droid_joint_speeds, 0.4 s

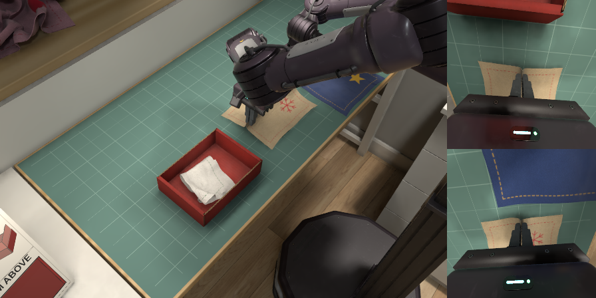R joints 25 15 -40 61 -59 -58 -1, 457 -117 37, -1 0 -100, -100 0 1, 2. L joints 49 17 -86 58 -60 -28 33, 456 87 37, -1 0 -100, 100 0 -1, 2. Torso joints 921. Base. Camera -25 783 979, 39 -47 -79, -74 -67 3

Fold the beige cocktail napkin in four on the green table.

[-0.03, -0.03, 0.30, 0.28, -0.60, -0.26, 0.40, 0.96, 0.11, 0.14, 0.14, 0.36, -0.32, -0.08, 0.25, 0.95, 0.000, 0.000, 0.000, 0.000]
